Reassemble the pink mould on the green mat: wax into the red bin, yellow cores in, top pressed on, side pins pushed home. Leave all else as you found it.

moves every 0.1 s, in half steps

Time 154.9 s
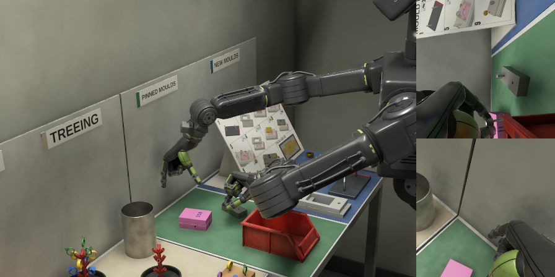C522 R469682620513596474408521534071t515489623i515605624m507544574r490540566l478539560e557625654 L503696606431572489531515406000t515463624i516442625m507455563r490457556l478459551e526642517

L464496452521480473500
L466498455523480475500
L466498459523482475500e504488452
L466500463521482475500
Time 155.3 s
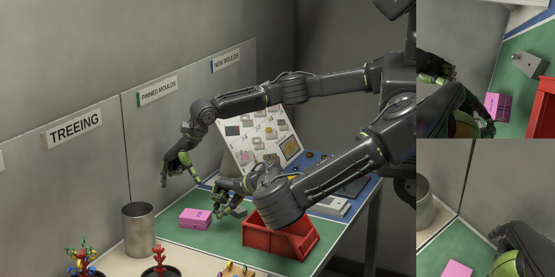C522 R469682620513596474408521534071t515489623i515605624m507544574r490540566l478539560e557625654 L496696597448585493548522415000t515463624i516442625m507455563r490457556l478459551e527640505

L467498467521482475500
R504498500 L471502471521482473500
L471502475523482473500
L473502479523482473500
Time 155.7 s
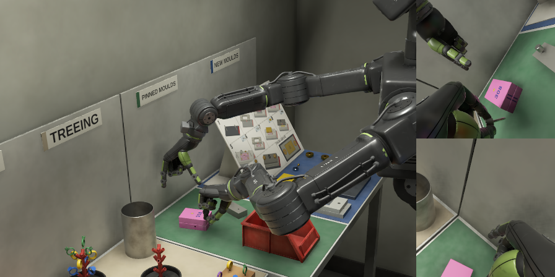C522 R469682620513596474408521534071t515489623i515605624m507544574r490540566l478539560e557625654 L489697591466594502563524426000t515463624i516442625m507455563r490457556l478459551e529639497

L475504481521482475500
L475504485521480475500
L476504489521480475500
L478506495523482473500
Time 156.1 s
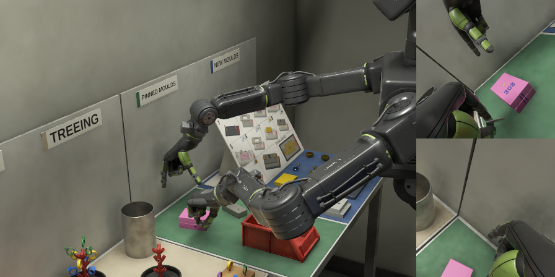C522 R469682620513596474408521534071t515489623i515605624m507544574r490540566l478539560e557625654 L485699588482598513576522438000t515463624i516442625m507455563r490457556l478459551e530639494

L480508497523482473500
L480508501523482475500e496498506
L482510503521482475500e494500510
L482512509521482475500
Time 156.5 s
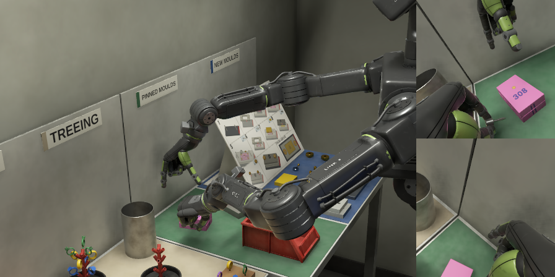C522 R469682620513596474408521534071t515489623i515605624m507544574r490540566l478539560e557625654 L480701588500596529588514454000t515463624i516442625m507455563r490457556l478459551e530639494

L484516511521482475500
L487516515521482477500
L491518514517484479500
L495518512513490483500
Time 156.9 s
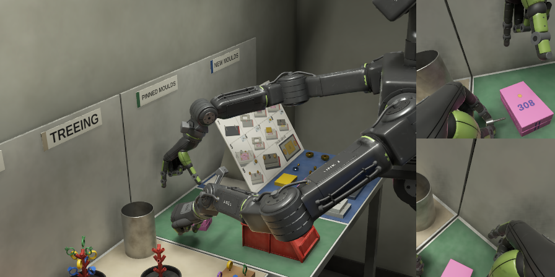C522 R469682620513596474408521534071t515489623i515605624m507544574r490540566l478539560e557625654 L477705592512589544595503468000t515463624i516442625m507455563r490457556l478459551e530642497

L498514508508494490500
hold
hold
hold
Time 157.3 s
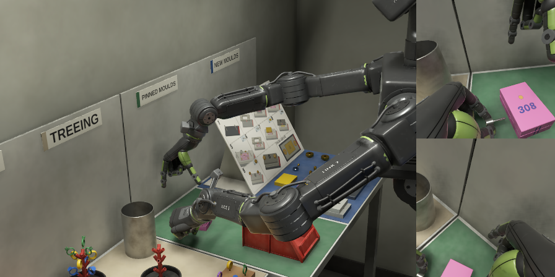C522 R469682620513596474408521534071t515489623i515605624m507544574r490540566l478539560e557625654 L476707593515587547596500470000t515463624i516442625m507455563r490457556l478459551e530643499

hold
L502498502
hold
L504496502
L504496502
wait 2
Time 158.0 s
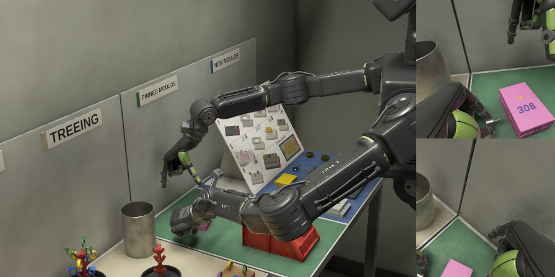C522 R469682620513596474408521534071t515489623i515605624m507544574r490540566l478539560e557625654 L476707593515587547595500470000t515463624i516442625m507455563r490457556l478459551e530643499

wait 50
L502502504498496496500
L504506508496494492500
L505506512496494492500
L505504512496494494500
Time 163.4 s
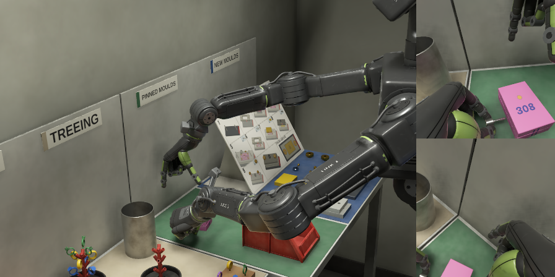C522 R469682620513596474408521534071t515489623i515605624m507544574r490540566l478539560e557625654 L476708594517587546596495473000t515463624i516442625m507455563r490457556l478459551e530644502

L507502512496496496500
L507500512
L506498510
L506498510
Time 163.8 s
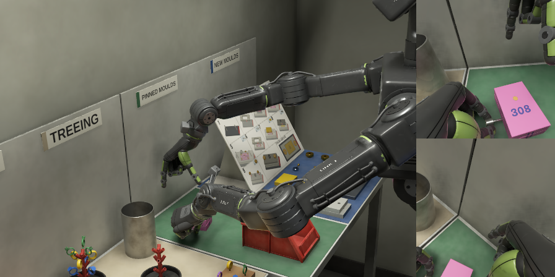C522 R469682620513596474408521534071t515489623i515605624m507544574r490540566l478539560e557625654 L477709596518588545597493475000t515463624i516442625m507455563r490457556l478459551e529644504

hold
hold
hold
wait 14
L504498504502500500500
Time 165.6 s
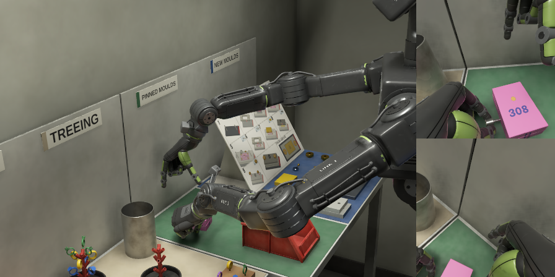C522 R469682620513596474408521534071t515489623i515605624m507544574r490540566l478539560e557625654 L478709597518588545597493475000t515463624i516442625m507455563r490457556l478459551e529644505

L506498508504500500500
L507500514506500498500
L507500516506500498500
L507500514506500498500
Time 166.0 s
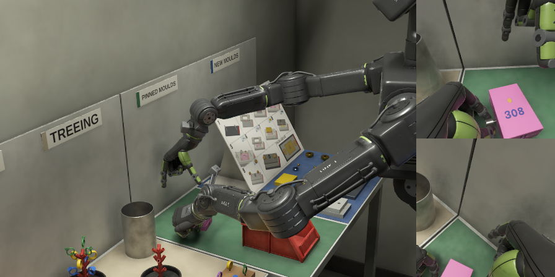C522 R469681620513596474408521534071t515489623i515605624m507544574r490540566l478539560e557625654 L478709599519586548597493475000t515463624i516442625m507455563r490457556l478459551e530645505

L509500512
L506500508
hold
hold
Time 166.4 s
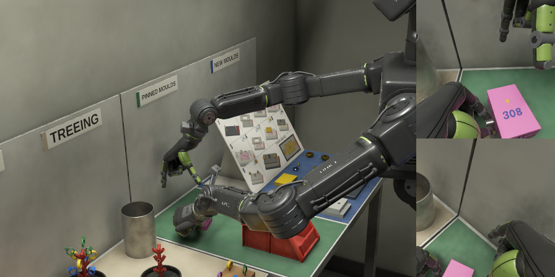C522 R469682620513596474408521534071t515489623i515605624m507544574r490540566l478539560e557625654 L479709600519585549597493475000t515463624i516443625m507455563r490457556l478459551e530646506

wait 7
Lt503490497
hold
hold
Lt501491498i501509497
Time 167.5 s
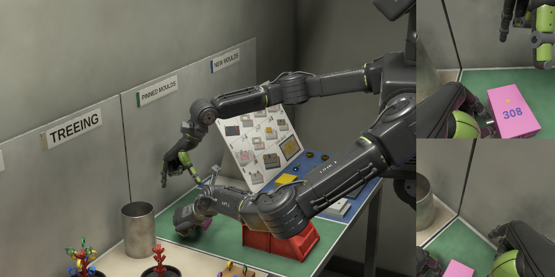C522 R469682620513596474408521534071t515489623i515605624m507544574r490540566l478539560e557625654 L478709600519585549597493475000t516464624i516443625m507455563r490457556l478459551e530646506

Lt501496499i501504499
Lt500501500i500499500
Lt500502500i500497500
Lt500504500i499495500
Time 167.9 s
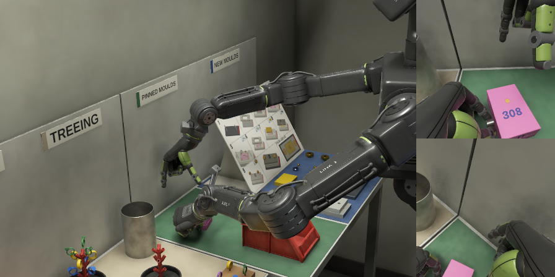C522 R469682620513596474408521534071t515489623i515605624m507544574r490540566l478539560e557625654 L479709601519585549597493475002t515466625i516442625m507455563r490457556l478459551e530646506

Lt500510499i499489500m500500502r500501502l500501502
Lt500511500i499487501m500501507r500502506l501502505
Lt500511500i499486501m500500506r500502504l500501504
Lt501508500i499488501m500500503r500503504
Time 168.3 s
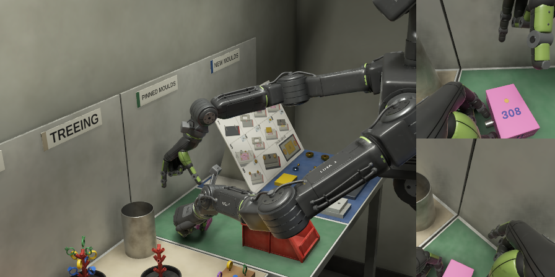C522 R469681620513596474408521534071t515489623i515605624m507544574r490540566l478539560e557625654 L479709601519585549596493475014t514475624i516434624m507456568r490459560l478460555e530646506

L502500500500500500500i499490501m500502504r500502504l500500502
Li498492501m499501505
Lt501501500
Lt501500500r500500502l500500502
